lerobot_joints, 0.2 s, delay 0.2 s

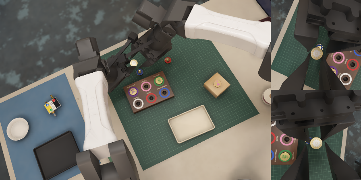R joints 30 45 54 60 82 111, 514 32 99, 25 30 -92, 95 13 30, 38. L joints 17 37 70 57 69 113, 516 53 97, 15 -42 -89, -99 -7 -13, 24. Camera 175 161 853, 32 -9 -94, -55 -83 -11
{"right_j1.pos": 29.7, "right_j2.pos": 44.5, "right_j3.pos": 54.2, "right_j4.pos": 59.6, "right_j5.pos": 82.2, "right_j6.pos": 111.2, "right_grip.pos": 51, "left_j1.pos": 17.4, "left_j2.pos": 36.7, "left_j3.pos": 69.9, "left_j4.pos": 56.7, "left_j5.pos": 69.1, "left_j6.pos": 112.8, "left_grip.pos": 32}

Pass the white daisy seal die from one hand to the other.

{"right_j1.pos": 29.7, "right_j2.pos": 44.5, "right_j3.pos": 54.2, "right_j4.pos": 59.6, "right_j5.pos": 82.2, "right_j6.pos": 111.2, "right_grip.pos": 51, "left_j1.pos": 17.4, "left_j2.pos": 36.9, "left_j3.pos": 69.8, "left_j4.pos": 56.7, "left_j5.pos": 67.9, "left_j6.pos": 112.7, "left_grip.pos": 30}
